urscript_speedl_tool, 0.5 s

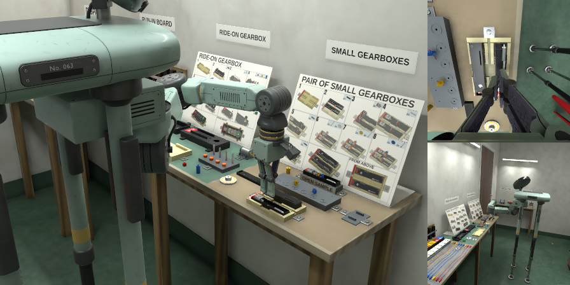R 147 565 1075, 0 100 0, -77 0 -64, 1. Base. Camera 628, 0 37 93, 100 1 0

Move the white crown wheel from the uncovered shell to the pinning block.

speedl(in_tool([-0.028, -0.041, -0.021, -0.04, 0.24, -0.46]), a=5)
rq_move(255)
set_base([0.000, 0.000, 0.000])
